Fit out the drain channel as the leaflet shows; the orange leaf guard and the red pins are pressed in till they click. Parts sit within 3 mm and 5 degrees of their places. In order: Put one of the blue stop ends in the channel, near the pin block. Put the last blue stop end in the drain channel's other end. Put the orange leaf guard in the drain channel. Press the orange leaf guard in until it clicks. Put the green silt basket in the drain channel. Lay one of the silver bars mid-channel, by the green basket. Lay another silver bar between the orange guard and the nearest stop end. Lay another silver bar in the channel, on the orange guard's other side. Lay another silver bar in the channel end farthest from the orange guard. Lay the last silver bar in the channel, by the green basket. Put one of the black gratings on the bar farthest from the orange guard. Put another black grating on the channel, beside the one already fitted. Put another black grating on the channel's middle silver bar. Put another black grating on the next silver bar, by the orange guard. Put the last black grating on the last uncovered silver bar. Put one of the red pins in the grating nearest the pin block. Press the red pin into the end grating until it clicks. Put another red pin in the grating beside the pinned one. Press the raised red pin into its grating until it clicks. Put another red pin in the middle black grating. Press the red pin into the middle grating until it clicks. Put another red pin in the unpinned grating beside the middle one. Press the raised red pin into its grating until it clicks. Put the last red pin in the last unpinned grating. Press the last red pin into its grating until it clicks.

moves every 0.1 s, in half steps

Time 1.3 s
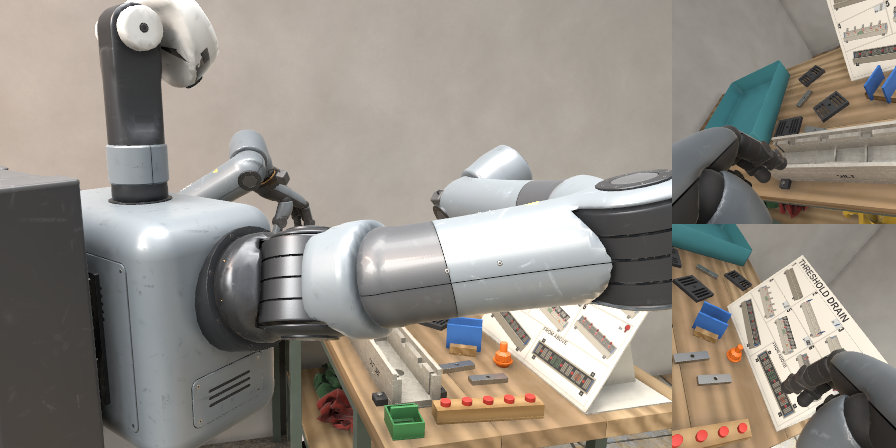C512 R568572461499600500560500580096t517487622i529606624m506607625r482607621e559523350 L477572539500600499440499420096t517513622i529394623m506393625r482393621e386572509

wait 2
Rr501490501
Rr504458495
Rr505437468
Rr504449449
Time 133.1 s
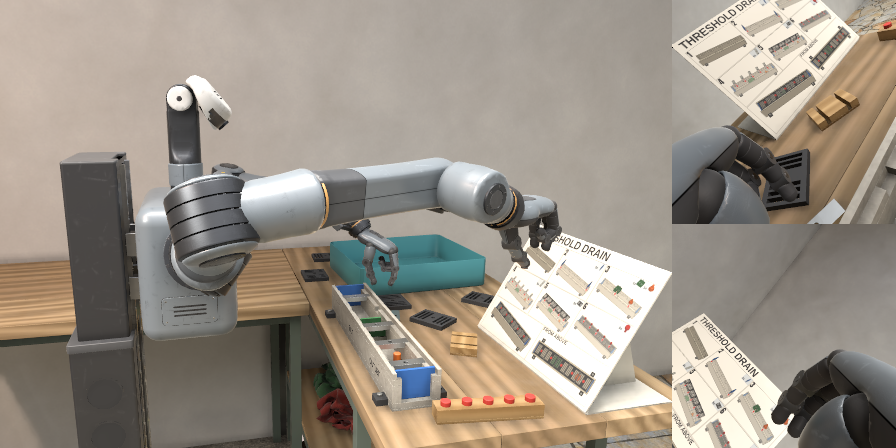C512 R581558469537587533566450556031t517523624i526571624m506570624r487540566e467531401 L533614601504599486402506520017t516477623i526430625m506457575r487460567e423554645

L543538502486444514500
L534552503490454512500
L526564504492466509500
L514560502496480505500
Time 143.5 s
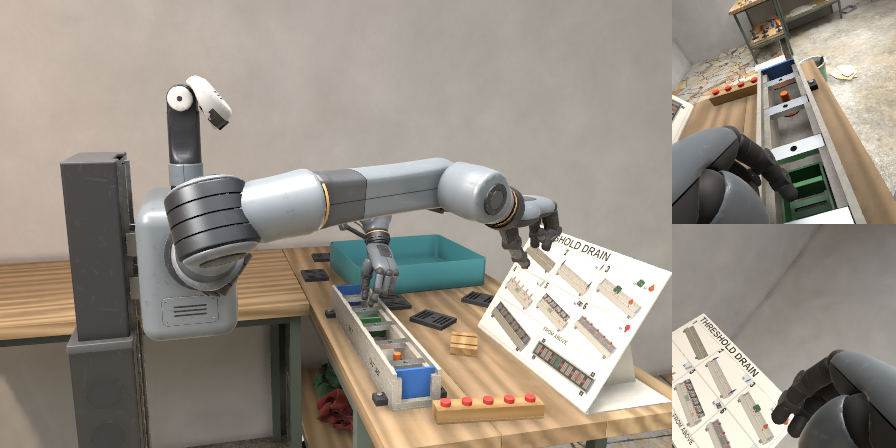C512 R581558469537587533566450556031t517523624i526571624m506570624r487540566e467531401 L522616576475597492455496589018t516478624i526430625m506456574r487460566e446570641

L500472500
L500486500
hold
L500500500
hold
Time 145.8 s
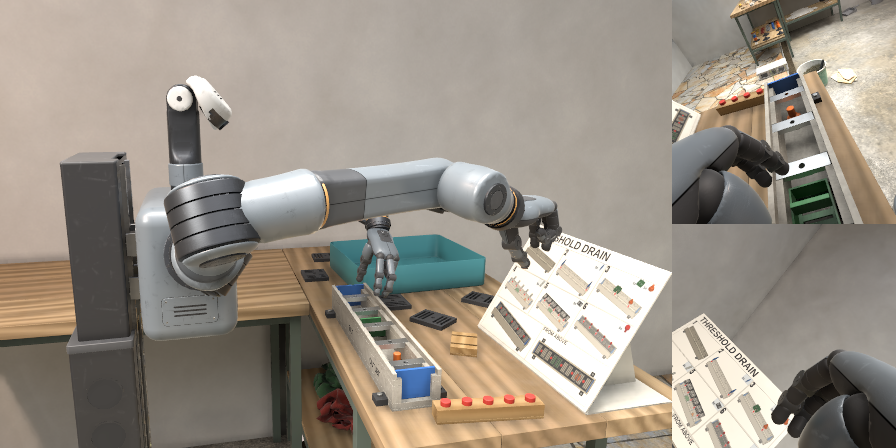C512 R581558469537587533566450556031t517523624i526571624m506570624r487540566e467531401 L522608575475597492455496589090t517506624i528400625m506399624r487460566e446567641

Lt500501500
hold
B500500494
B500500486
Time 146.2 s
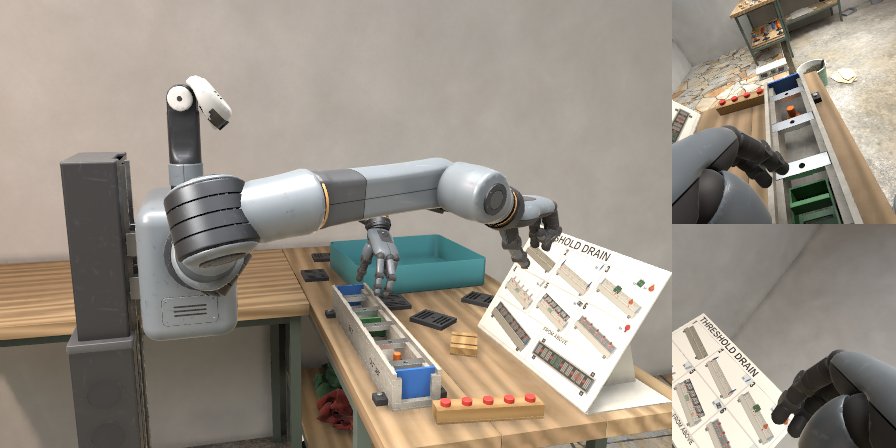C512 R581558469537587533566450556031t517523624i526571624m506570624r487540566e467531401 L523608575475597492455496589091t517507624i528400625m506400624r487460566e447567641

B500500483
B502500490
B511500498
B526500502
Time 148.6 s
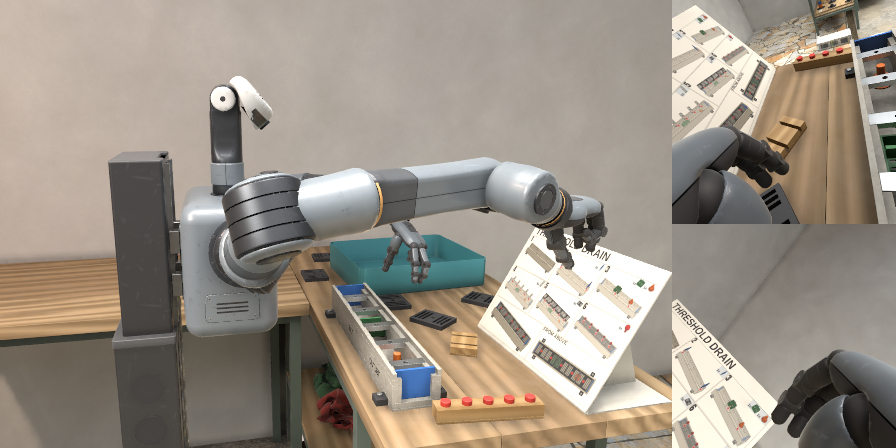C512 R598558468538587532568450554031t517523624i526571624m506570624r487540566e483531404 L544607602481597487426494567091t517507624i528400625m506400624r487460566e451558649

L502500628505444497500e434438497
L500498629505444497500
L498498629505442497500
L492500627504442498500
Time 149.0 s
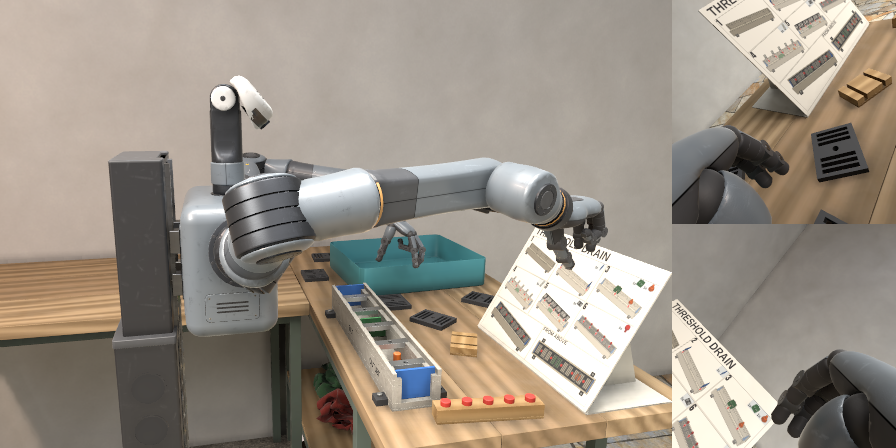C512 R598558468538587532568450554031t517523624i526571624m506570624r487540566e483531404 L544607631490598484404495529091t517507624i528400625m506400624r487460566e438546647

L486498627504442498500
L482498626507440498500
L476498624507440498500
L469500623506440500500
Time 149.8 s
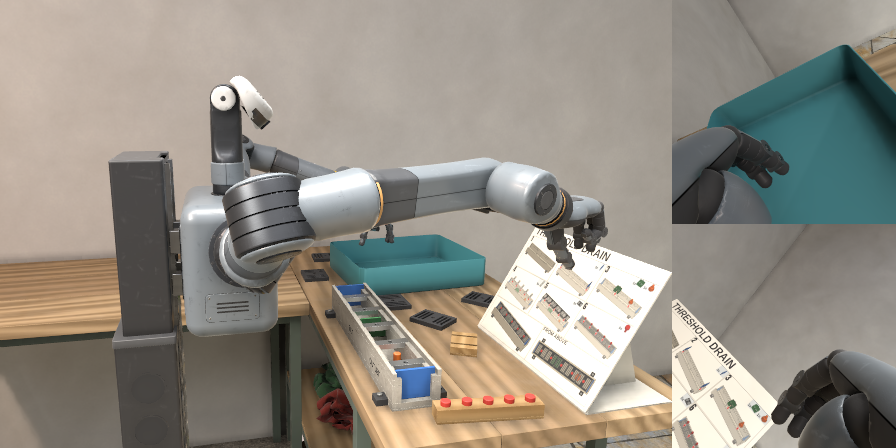C512 R598558468538587532568450554031t517523624i526571624m506570624r487540566e483531404 L532606682503599488416496446091t517507624i528400625m506400624r487460566e429533642

L439500611507442504500
L434500612507440504500
L432500605506442505500
L427500604506442505500
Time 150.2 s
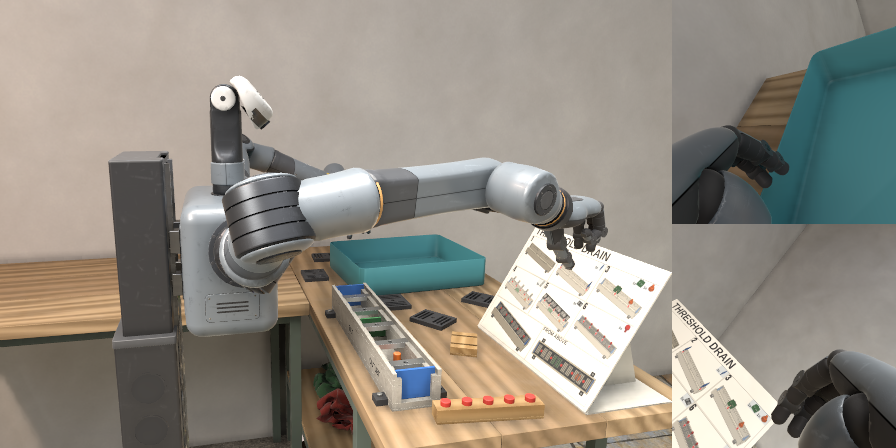C512 R598558468538587532568450554031t517523624i526571624m506570624r487540566e483531404 L516605710504600495453498412091t517507624i528400625m506400624r487460566e429533642

L426500602505442504500
L426502602503442505500
L430512601503446505500
L434524596505448504500
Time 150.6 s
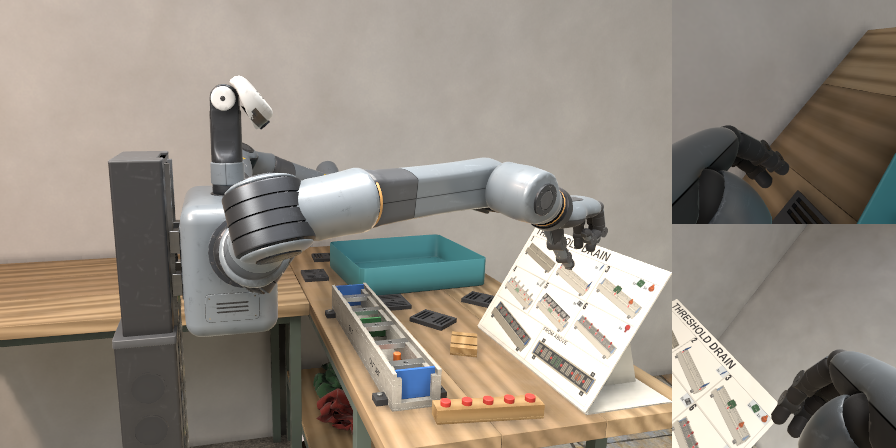C512 R598558468538587532568450554031t517523624i526571624m506570624r487540566e483531404 L499606733502600499494499400091t517507624i528400625m506400624r487460566e432542645

L448546574505458504500
L465568547502472504500
L482580524502486504500
L494582510502494501500
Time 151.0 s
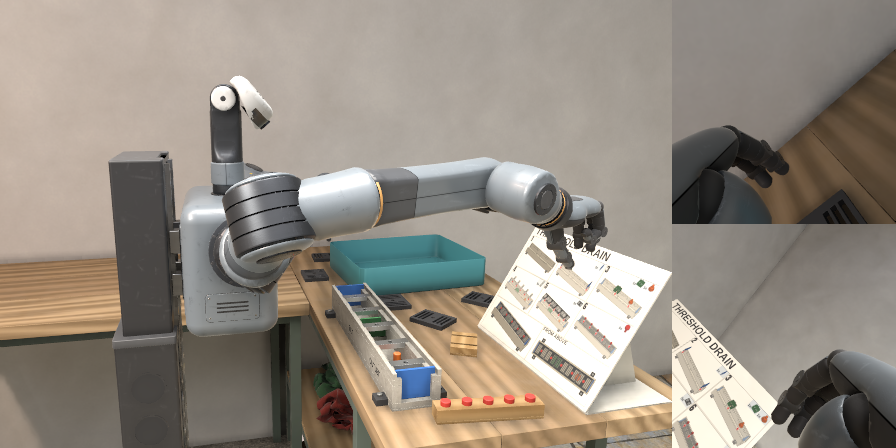C512 R598558468538587532568450554031t517523624i526571624m506570624r487540566e483531404 L490619745500600501517501401091t517507624i528400625m506400624r487460566e438556649

L499566502
L500546500
L501524498
hold
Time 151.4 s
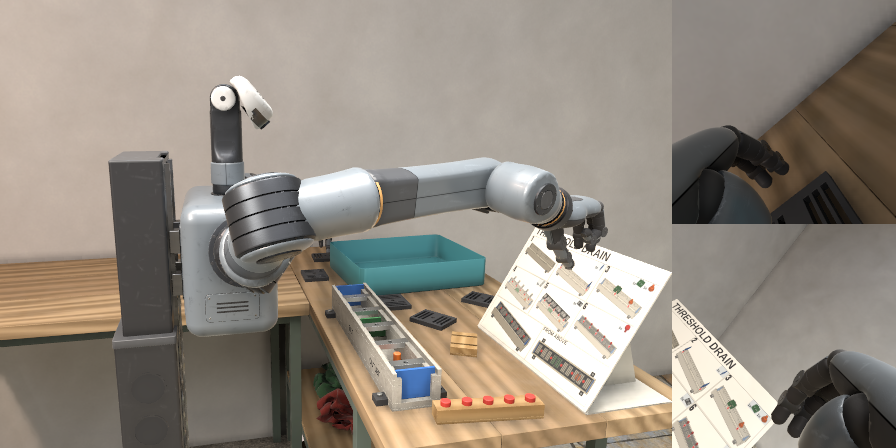C512 R598558468538587532568450554031t517523624i526571624m506570624r487540566e483531404 L490629745500600502518501402091t517507624i528400625m506400624r487460566e439562649

hold
hold
L500500500
L498504499
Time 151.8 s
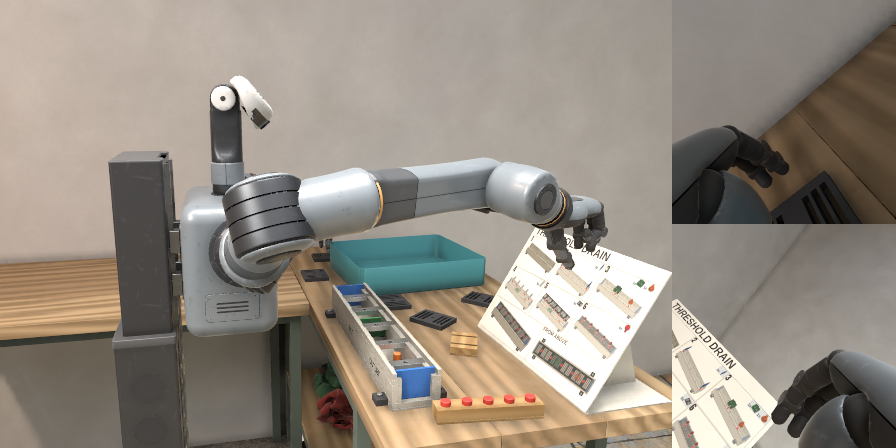C512 R598558468538587532568450554031t517523624i526571624m506570624r487540566e483531404 L490629745500600502518502402091t517507624i528400625m506400624r487460566e439562649

L500508497500498500500
L500510497
L500510497
L498510499e503498503
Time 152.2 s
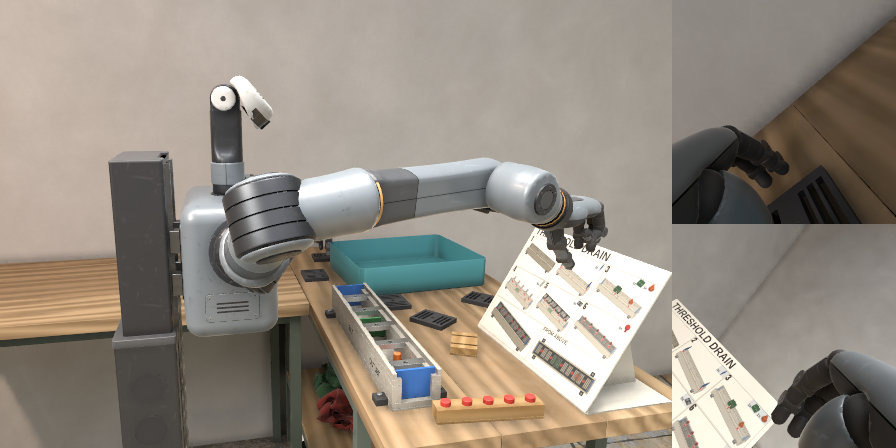C512 R598558468538587532568450554031t517523624i526571624m506570624r487540566e483531404 L490632745500600502519502402091t517507624i528400625m506400624r487460566e439563649

L498510499
L500508497
L498510499
L500510500
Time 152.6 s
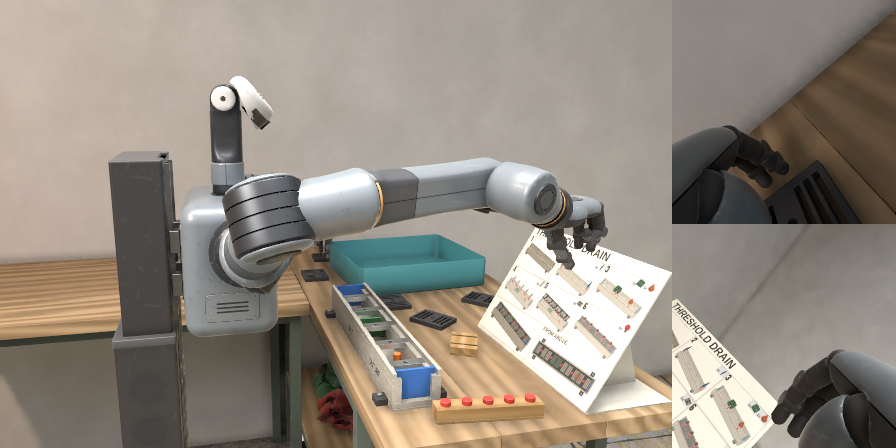C512 R598558468538587532568450554031t517523624i526571624m506570624r487540566e483531404 L490634744500600502519502402091t517507624i528400625m506400624r487460566e440563649

L500510500
L500510500
L500510500
L500510500
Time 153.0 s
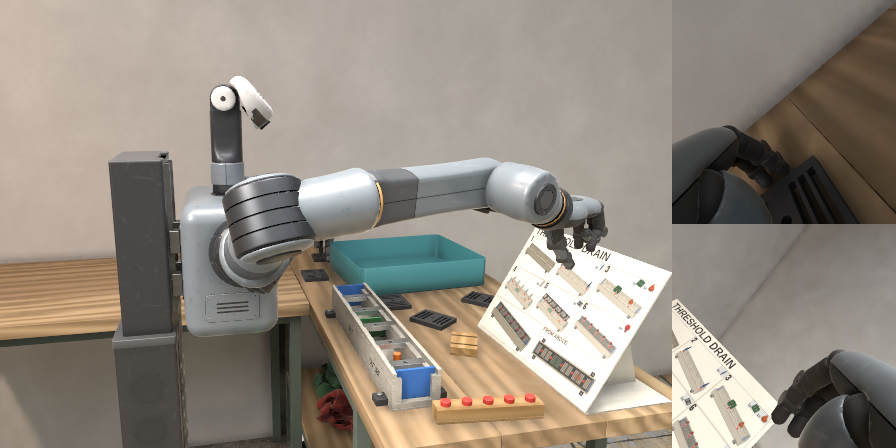C512 R598558468538587532568450554031t517523624i526571624m506570624r487540566e483531404 L490636745500600502519502402091t517507624i528400625m506400624r487460566e440565649

L500510500
L500500500m500499500
hold
hold
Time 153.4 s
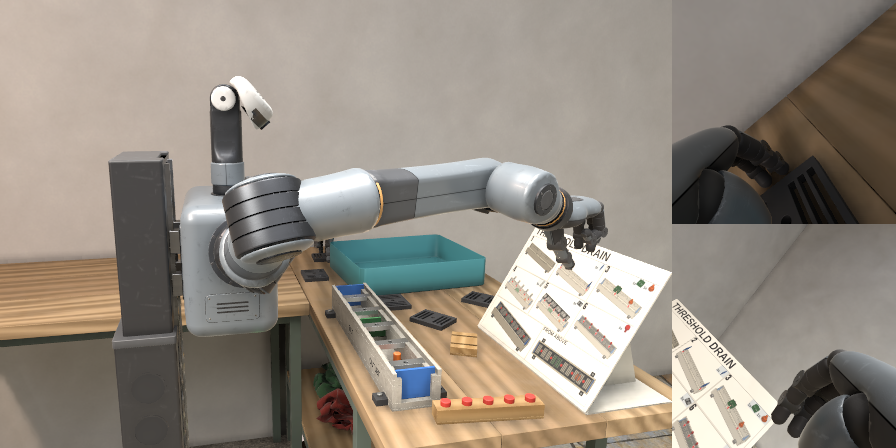C512 R598558468538587532568450554031t517523624i526571624m506570624r487540566e483531404 L490636745500600502519502402091t517507624i528400625m506400624r487460566e440565649

hold
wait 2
L498502499
L498504499t500497500i500502500m500503500
Lt500495500i500504500m500506500
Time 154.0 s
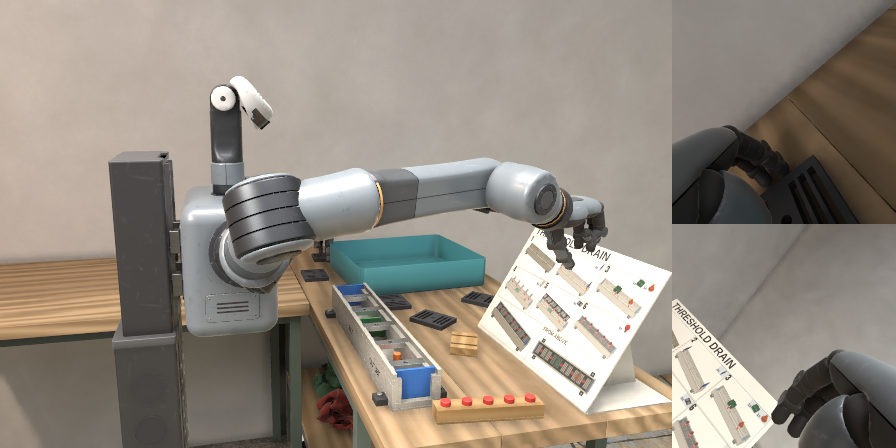C512 R598558468538587532568450554031t517523624i526571624m506570624r487540566e483531404 L490636744500600502519502402090t517507624i528401625m506399624r487460566e440565649

Li500504500
Lt500496500i500504500m500506501
Lt500495500i500504500m500506501
Lt500495500i500504500
L500504500499500502500t500495500i500504500m500505500
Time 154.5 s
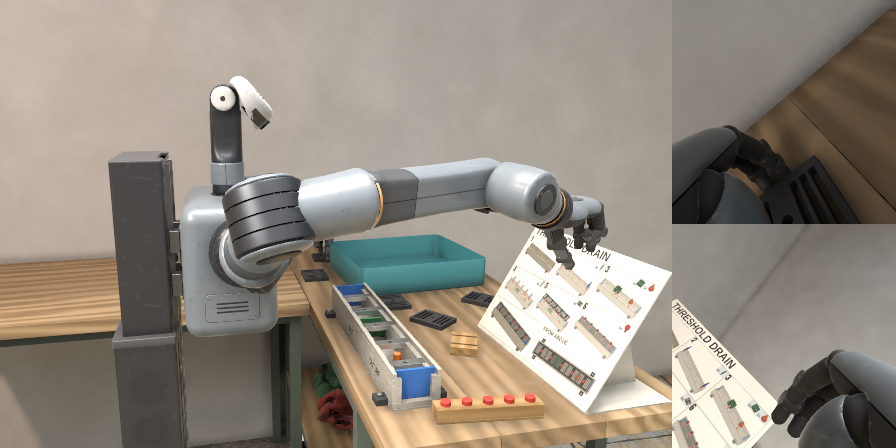C512 R598558468538587532568450554031t517523624i526571624m506570624r487540566e483531404 L490636744500600502519502402078t517501623i528407625m506405625r487460566e440565649

Lt500499500i500504500m500505500
Li500499500m500505500
Lm500505500
Lt500499500m500505500
Lt500498500m500501500
Lt500490501i500503500m500504500r500500499
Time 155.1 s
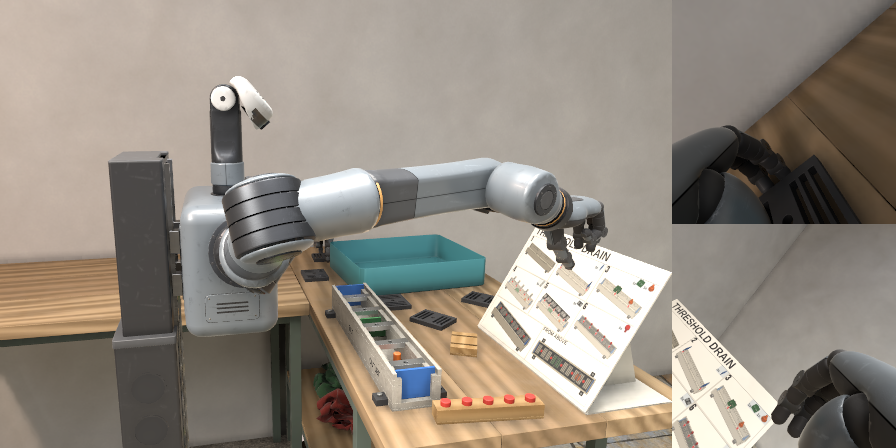C512 R598558468538587532568450554031t517523624i526571624m506570624r487540566e483531404 L490636745499600502519502402077t517501623i528407625m506409624r487460566e440565649

Lt500481501i499508501m500508500r500500497
Lt501475500i499510500m500511499
L500504500t501477500m500511499r500500497
Li499510500m500512499r500500497
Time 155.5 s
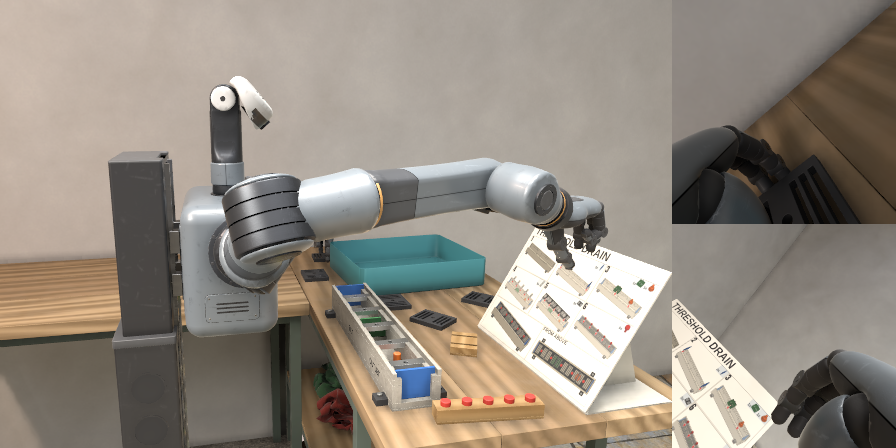C512 R598558468538587532568450554031t517523624i526571624m506570624r487540566e483531404 L490636744500600501519501402073t517499624i528409625m506409624r487460563e440565649

Lr500500497
Lt501477499r500500497
L500500500
L500482500r500499497
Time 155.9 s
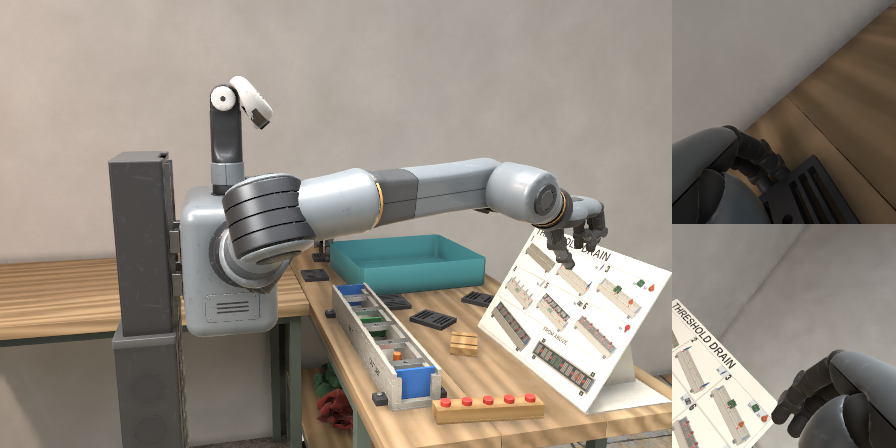C512 R598558468538587532568450554031t517523624i526571624m506570624r487540566e483531404 L490636744499600501519501402073t517498624i528409625m506409624r487460560e440565649

L500456500
L500414500
L502382491501502498500r500499499
L516378466501510498500
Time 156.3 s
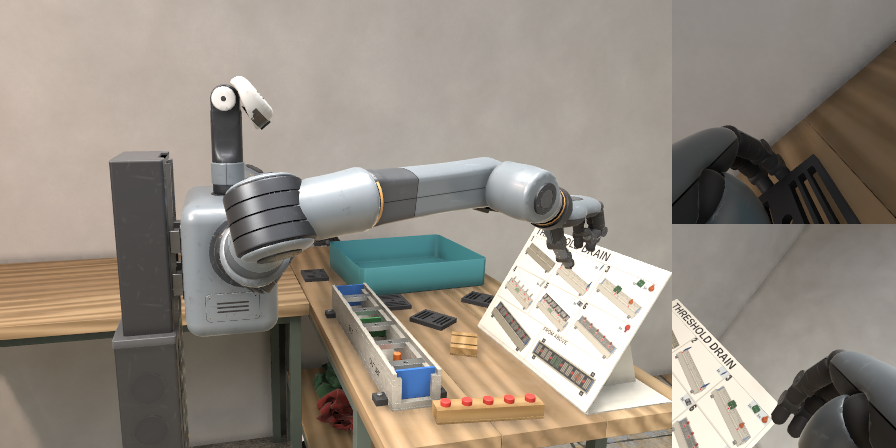C512 R599558468538587531568450554031t517523624i526571624m506570624r487540566e483531404 L490617743500600502517502402073t516498624i528409625m506409624r487458557e437556649

L529396438498520499500
L544432414498528499500
L554464396497534497500
L556486385495536496500
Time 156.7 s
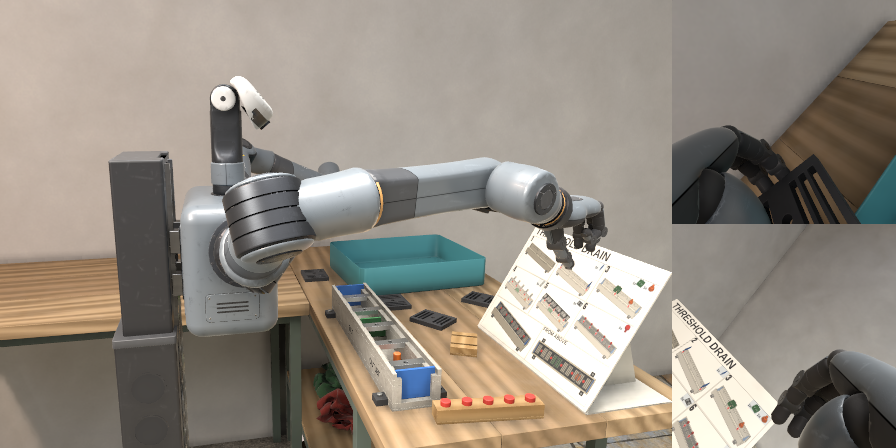C512 R599558468538587531568450554031t517523624i526571624m506570624r487540566e483531404 L501605723502600501495501400073t516498624i528409625m506409624r487458557e430536643

L557490383495538496500
L557492383497538497500
L559492385497538497500
L559494385495538496500e488482487
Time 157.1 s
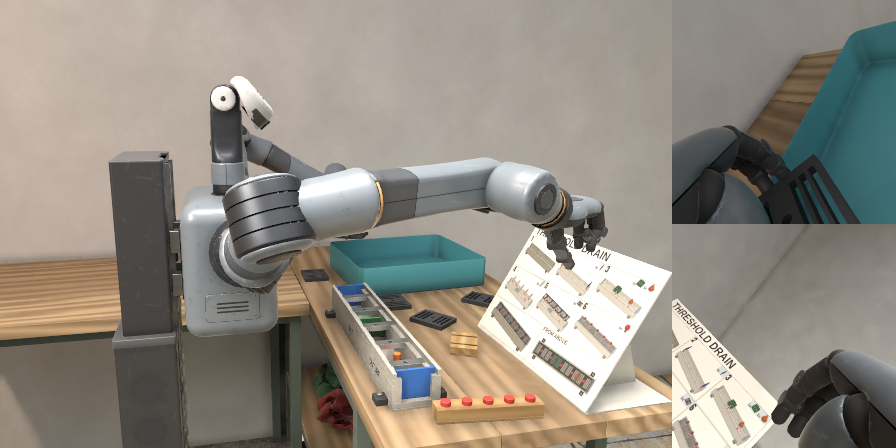C512 R599558468538587531568450554031t517523624i526571624m506570624r487540566e483531404 L514604698503600498467499406073t516498624i528409625m506409624r487458557e428525637

L562492384495538496500t503478500r500499499
L560492386497538495500
L560492383497538495500
L558492386497538497500
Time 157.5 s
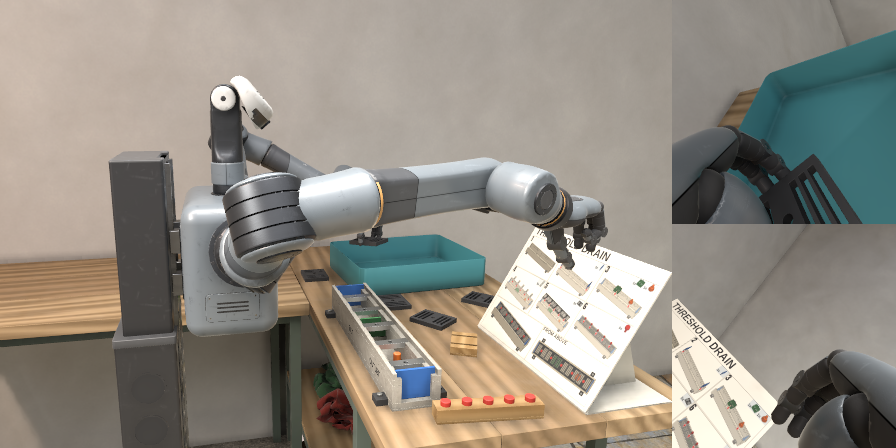C512 R599558468538587531568450554031t517523624i526571624m506570624r487540566e483531404 L527603673505600495441499419073t518498624i528409625m506409624r486457556e426523636

L559490387497538497500
L559492387495536496500
L559492387495538496500
L559492387498538496500
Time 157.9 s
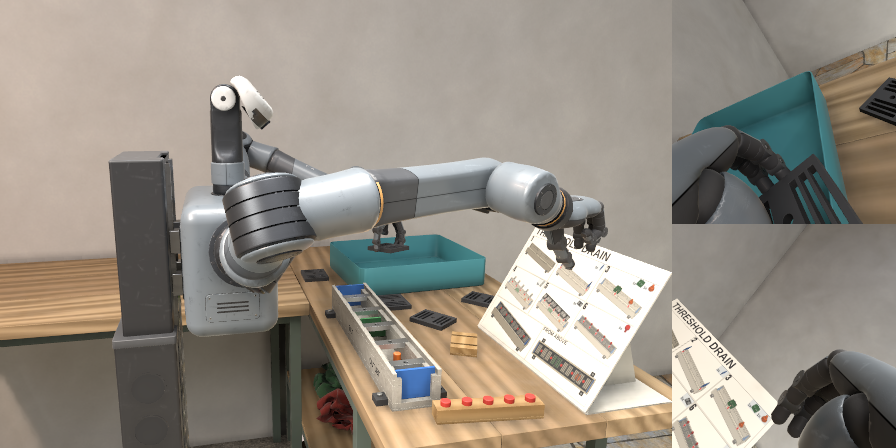C512 R599558468538587531568450554031t517523624i526571624m506570624r487540566e483531404 L541602648505600492421499439073t518498624i528409625m506409624r486457556e429531640

L558490386498538496500t500478499
L558492389495536496500
L556492390495536496500
L550492404498532496500
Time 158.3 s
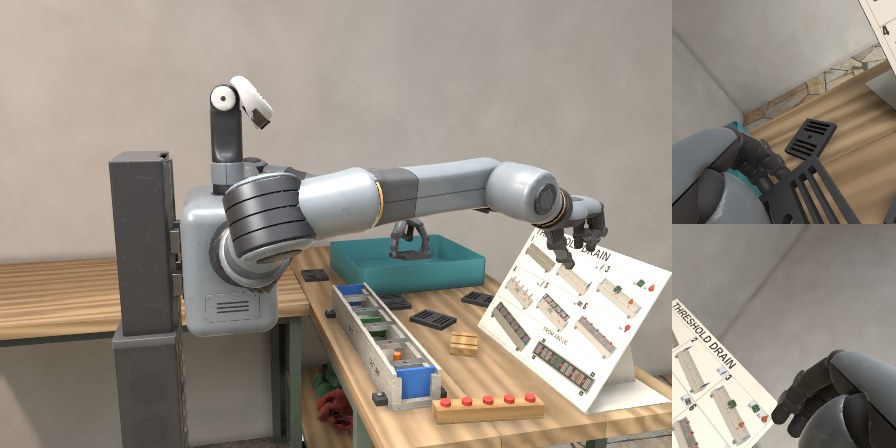C512 R599558468538587531568450554031t517523624i526571624m506570624r487540566e483531404 L554601623504599488407500463073t517498624i528409625m506409624r486457556e439550648

L542492420498526496500
L532494438497520497500
L520496454498514499500
L509496477498508499500
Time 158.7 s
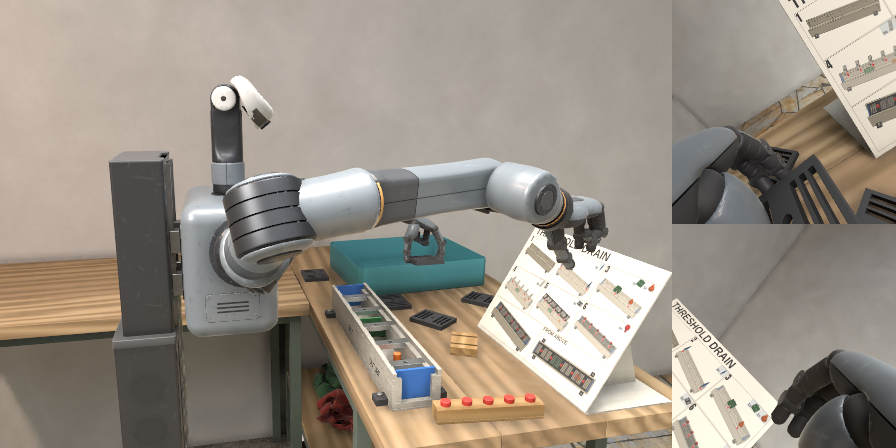C512 R599558468538587531568450554031t517523624i526571624m506570624r487540566e483531404 L560601611504599487403501476073t517498624i528409625m506409624r486457556e450562649

L502496494
hold
hold
hold
hold
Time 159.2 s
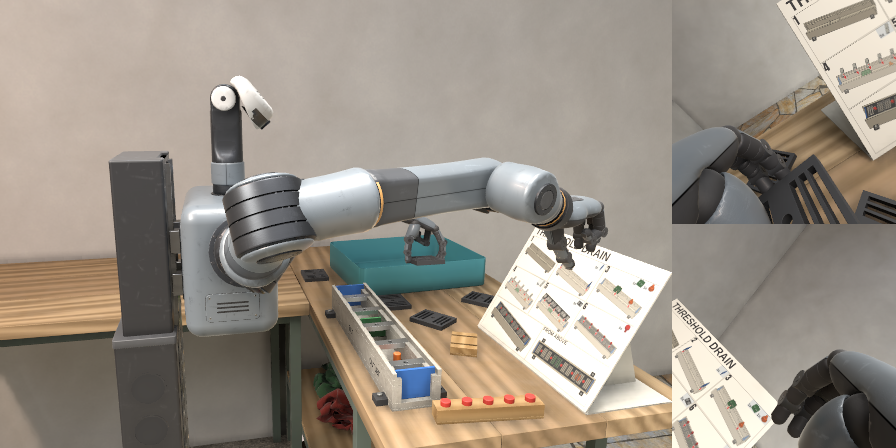C512 R599558468538587531568450554031t517523624i526571624m506570624r487540566e483531404 L560601611504599486403501477073t517498624i528409625m506409624r486457556e451562649

B496500500
B486500500
B472500500
L490490497501500498500 B459500500
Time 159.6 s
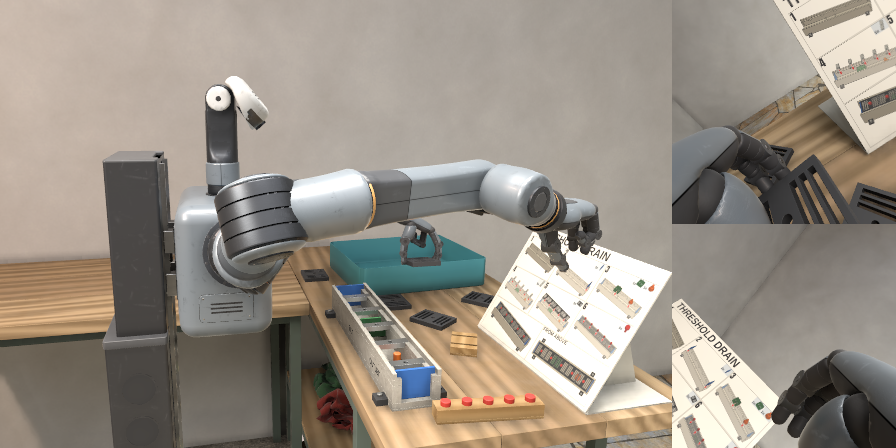C512 R596559468538587531568451554031t517523624i526571624m506570624r487540566e477531402 L557601610503599486403500477073t517498624i528409625m506409624r486457556e445562647

Lt502478500 B448500500
L491492498 B443500500
B442500500
B445500501
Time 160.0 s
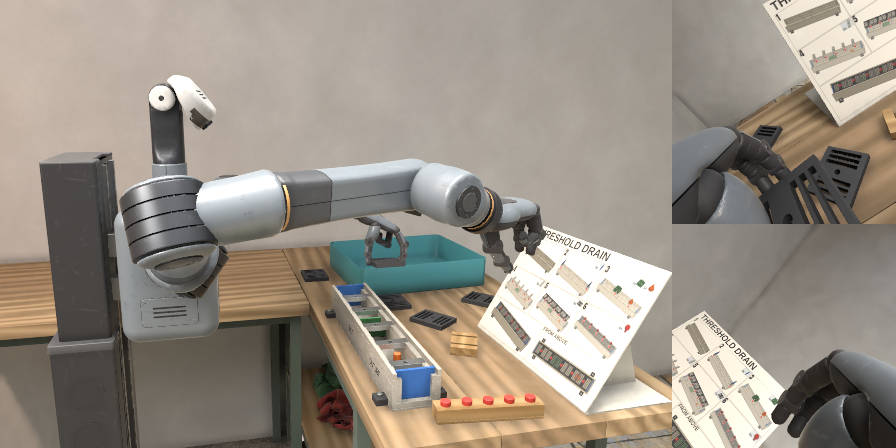C512 R569558461539587532568450554031t517523624i526571624m506570624r487540566e453531397 L530600604504599487403501477073t517498624i528409625m506409624r486457556e421562642

B453500501
B463500500
B477500500
hold
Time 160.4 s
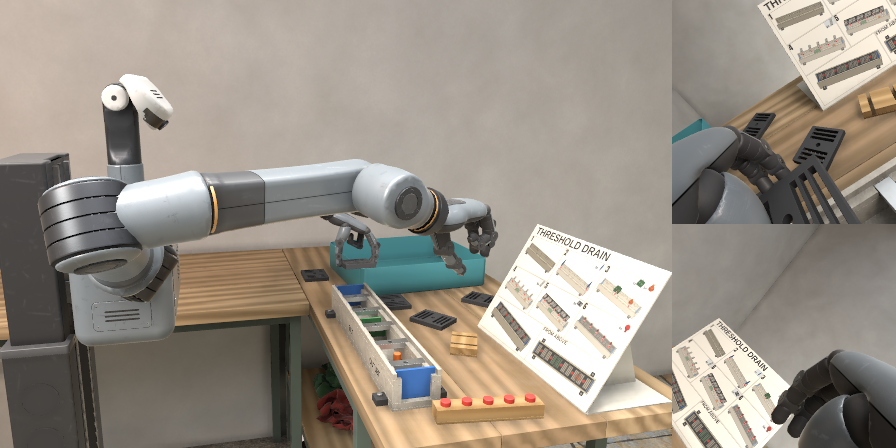C512 R552557457539587532568450554031t517523624i526571624m506570624r487540566e437531393 L513600600505599487403501476073t517498624i528409625m506409624r486457556e405562638

hold
hold
hold
hold
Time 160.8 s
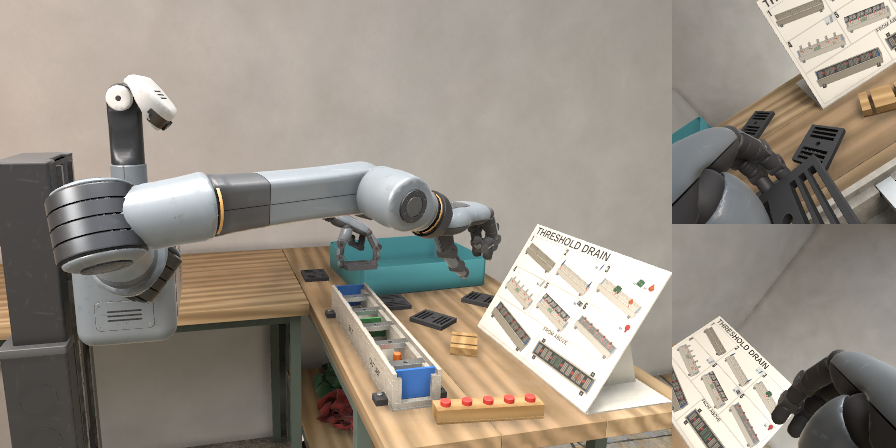C512 R554558458538587532568451554031t517523624i526571624m506570624r487540566e437531393 L515601601504599487403501476073t517498624i528409625m506409624r486457556e405562638

hold
hold
hold
L500514497
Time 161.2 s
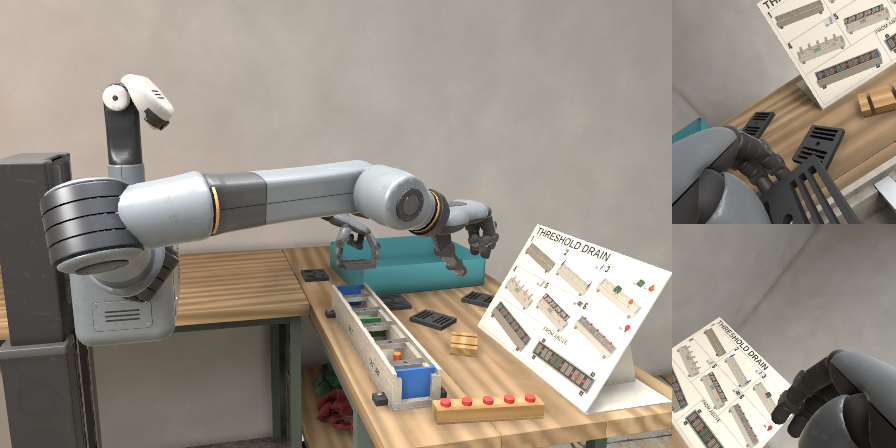C512 R553558458538587532568450554031t517523624i526571624m506570624r487540566e437531393 L515601601504599487403501476073t517498624i528409625m506409624r486457556e405562638

L495528496
L494540495500502500500
L498544496
L500540497
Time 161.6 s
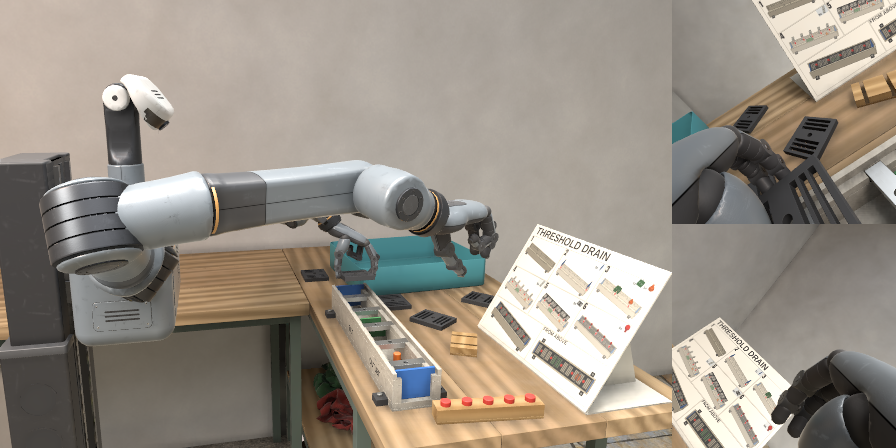C512 R553558458538587532568450554031t517523624i526571624m506570624r487540566e437531393 L514609600504599487403501477073t517498624i528409625m506409624r486457556e405565638

L498526499
L498510499
hold
hold
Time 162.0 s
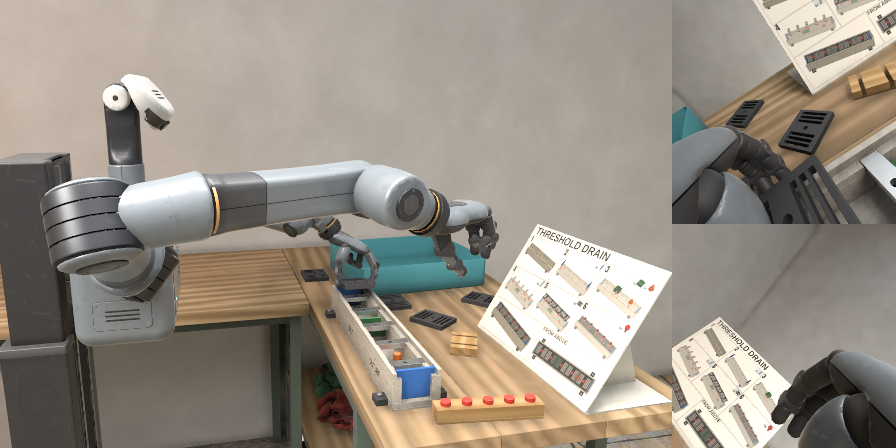C512 R553558458538587532568450554031t517523624i526571624m506570624r487540566e437531393 L514613599504599487403501477073t517498624i528409625m506409624r486457556e404567638

hold
hold
L499500502
L496504502500498500500
L496506502
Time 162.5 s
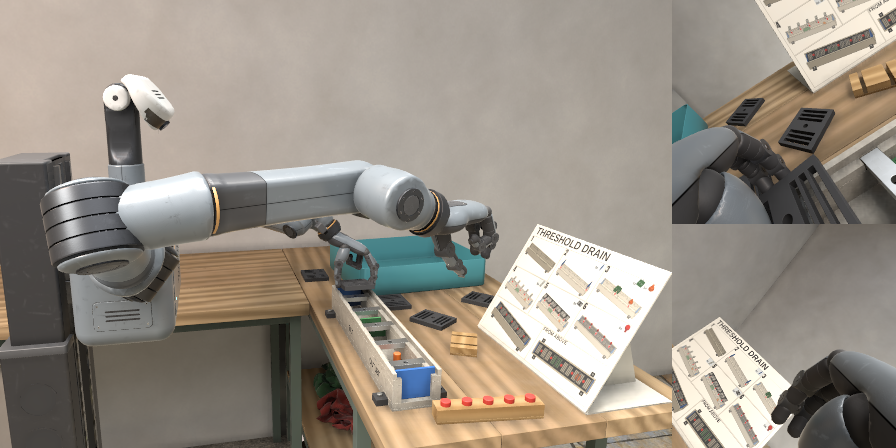C512 R553558458538587532568450554031t517523624i526571624m506570624r487540566e437531393 L513614600504599487403501476073t517498624i528409625m506409624r486457556e404567638

L499506502
L500506500
L498508499
L498506499
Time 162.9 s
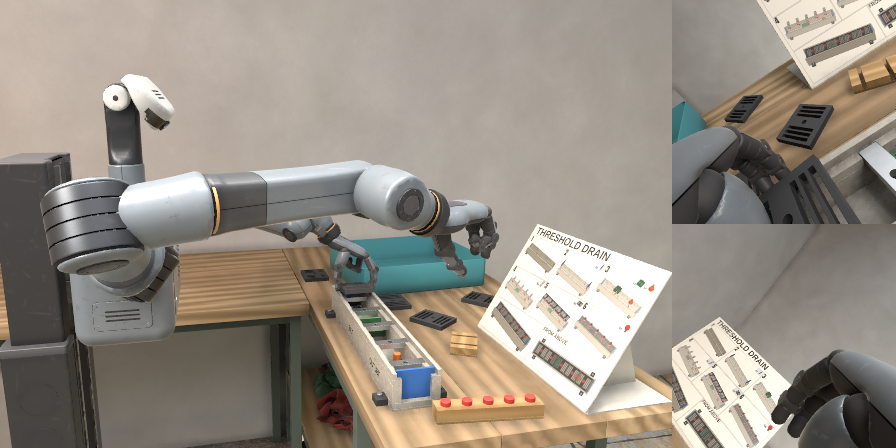C512 R553558458538587532568450554031t517523624i526571624m506570624r487540566e437531393 L513617600504599487403500476073t517498624i528409625m506409624r486457556e404568638

L500506500
L500506500
L500496500
L500496500
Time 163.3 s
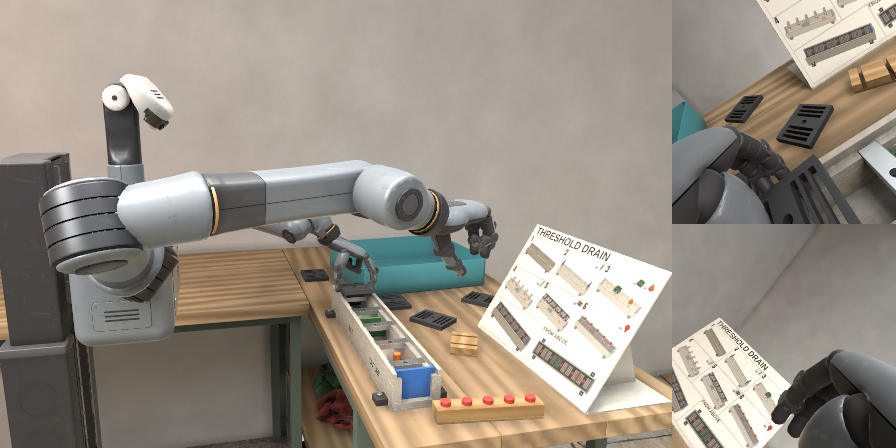C512 R553558458538587532568450554031t517523624i526571624m506570624r487540566e437531393 L513617600504599487403501476073t517498624i528409625m506409624r486457556e404569638

hold
hold
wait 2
Lt502479499m499511499
L498500499t501490501i500505501m500505500
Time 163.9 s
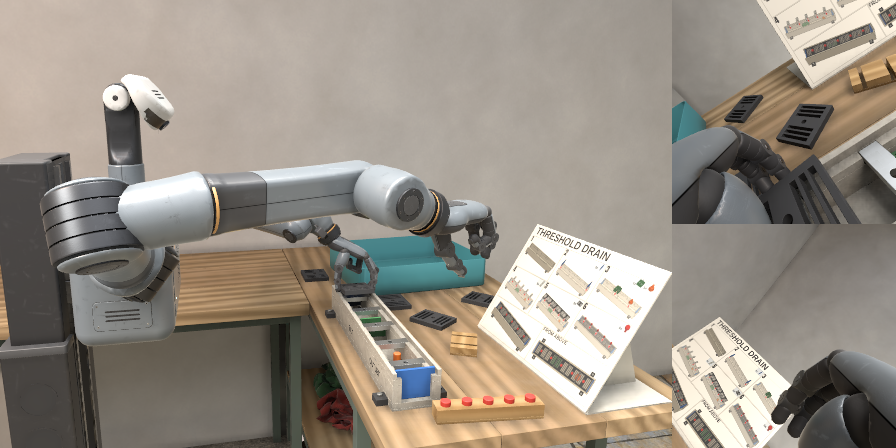C512 R553558458538587532568450554031t517523624i526571624m506570624r487540566e437531393 L514617600504599487403501476073t517498624i528409625m506409624r486457556e404569638

Lt500501500i500499500m500500501
Lm500499500
Lt500501500i500498500m500498500
Lt500502500i500497500m500496500r500500501
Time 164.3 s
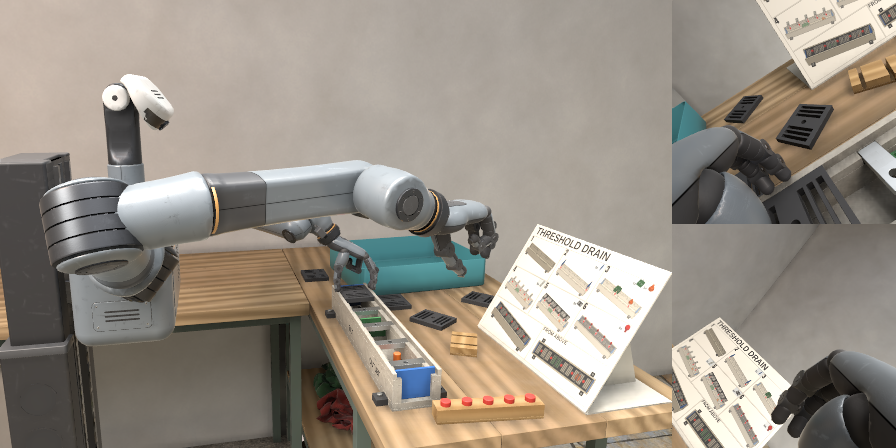C512 R553558458538587532568450554031t517523624i526571624m506570624r487540566e437531393 L513617600504599487403501476076t517500624i528407625m506408625r486457556e404569638

Lt500505500i501494500m500493500r500501505
Lm500493500
Lr500501505
Lt500501500m500499500r500501505
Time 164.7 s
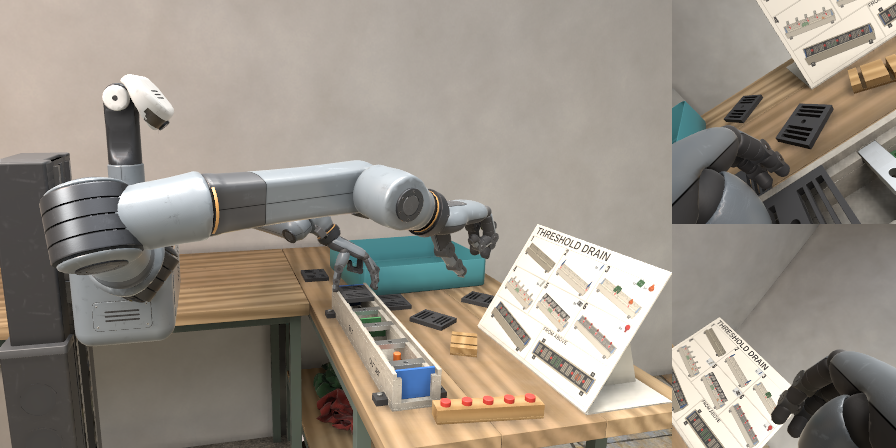C512 R553558458538587532568450554031t517523624i526571624m506570624r487540566e437531393 L513617600504599487403501476087t517505624i528402625m506401625r487458561e404569638

Lr500501504
Lr500501504
Lr500501502
hold
hold
